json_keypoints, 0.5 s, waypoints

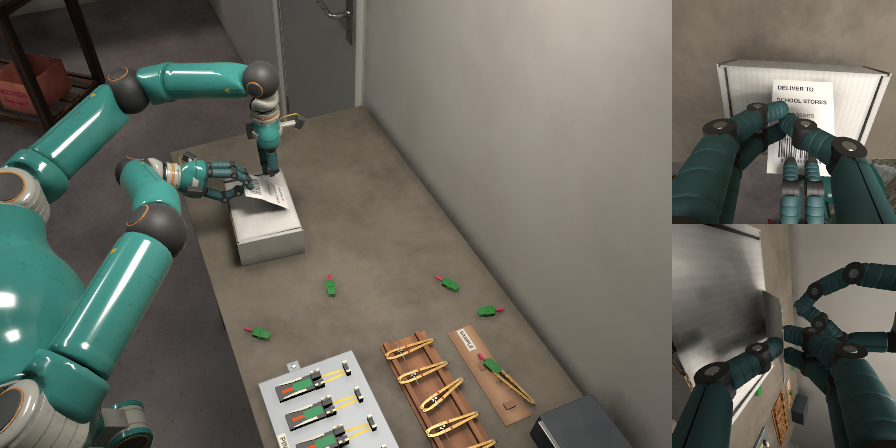R 515 252 140, 92 -15 -37, 36 -6 93, 0, tips 0 -9 144, 12 5 146, -12 4 146. L 580 263 150, 0 3 -100, -16 -99 -3, 0, tips 0 4 144, 12 -4 146, -12 -4 146. Base. Camera 307 -679 986, 29 63 -72, 91 -42 -1
{"right": {"points": [404.4, 269.2, 184.5, 511.0, 252.3, 131.1, 518.3, 251.2, 149.7], "thumb": [0.0, -8.6, 144.2], "index": [11.5, 5.4, 145.7], "middle": [-11.5, 4.4, 146.3]}, "left": {"points": [579.7, 259.1, 269.6, 578.6, 253.0, 149.3, 581.7, 272.7, 150.0], "thumb": [0.0, 3.9, 144.0], "index": [11.5, -4.2, 146.0], "middle": [-11.5, -4.1, 146.1]}, "base": [0.0, 0.0, 0.000]}

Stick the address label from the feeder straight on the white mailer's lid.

{"right": {"points": [393.7, 270.6, 152.1, 497.3, 254.1, 93.1, 505.6, 252.9, 111.2], "thumb": [0.0, -4.3, 142.7], "index": [11.5, -0.3, 143.0], "middle": [-11.5, -1.0, 143.3]}, "left": {"points": [575.9, 236.2, 228.2, 575.3, 230.0, 107.9, 578.4, 249.7, 108.6], "thumb": [0.0, 3.2, 144.0], "index": [11.5, -3.0, 145.9], "middle": [-11.5, -3.6, 146.1]}}
